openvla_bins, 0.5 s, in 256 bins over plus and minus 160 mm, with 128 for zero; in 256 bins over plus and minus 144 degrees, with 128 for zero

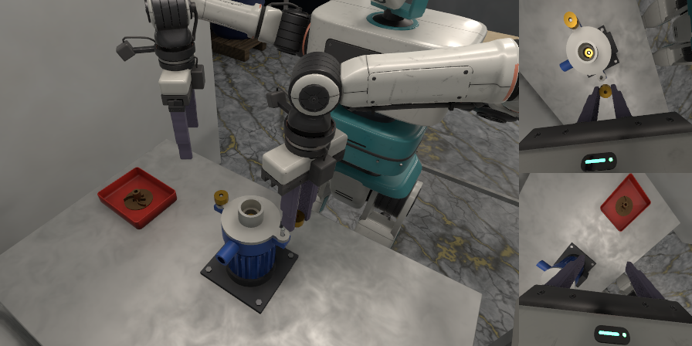R -151 -78 708, -2 72 69, -3 -69 72, 100. L 65 78 579, -1 72 69, 78 -43 46, 27. Base. Camera 708, 2 -72 -69

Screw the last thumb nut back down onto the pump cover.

95 95 164 128 120 120 199 114 136 145 128 128 128 1 128 128 128
